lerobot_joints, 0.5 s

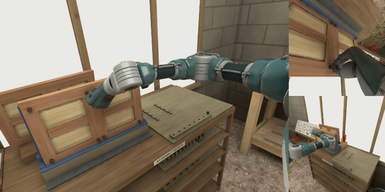R joints 82 34 -79 105 31 -77 -80, 674 -73 321, 96 -27 3, 14 39 -91, 0, tips 14 42 125, 23 49 124, 6 51 125, -10 41 61, -21 40 55. Torso joints 709. Base. Camera 175 296 567, 53 -73 -43, -83 -55 -8
{"j1.pos": 82.2, "j2.pos": 34.0, "j3.pos": -79.1, "j4.pos": 105.0, "j5.pos": 30.6, "j6.pos": -76.5, "j7.pos": -79.6, "grip.pos": 0, "thumb_x.pos": 14.2, "thumb_y.pos": 42.3, "thumb_z.pos": 124.5, "index_x.pos": 23.0, "index_y.pos": 48.9, "index_z.pos": 123.8, "middle_x.pos": 6.1, "middle_y.pos": 51.4, "middle_z.pos": 125.0, "ring_x.pos": -9.6, "ring_y.pos": 41.1, "ring_z.pos": 60.5, "little_x.pos": -21.4, "little_y.pos": 40.5, "little_z.pos": 54.9, "t1.pos": 708.8, "forward.pos": 0.0, "left.pos": 0.0, "turn_left.pos": 0.0}

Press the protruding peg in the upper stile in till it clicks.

{"j1.pos": 82.3, "j2.pos": 33.9, "j3.pos": -79.1, "j4.pos": 107.1, "j5.pos": 29.8, "j6.pos": -78.7, "j7.pos": -78.5, "grip.pos": 0, "thumb_x.pos": 15.0, "thumb_y.pos": 47.9, "thumb_z.pos": 123.3, "index_x.pos": 23.6, "index_y.pos": 51.2, "index_z.pos": 125.1, "middle_x.pos": 6.0, "middle_y.pos": 49.8, "middle_z.pos": 124.2, "ring_x.pos": -9.7, "ring_y.pos": 41.3, "ring_z.pos": 60.5, "little_x.pos": -21.2, "little_y.pos": 40.6, "little_z.pos": 54.9, "t1.pos": 708.9, "forward.pos": 1.0, "left.pos": -0.4, "turn_left.pos": -0.1}
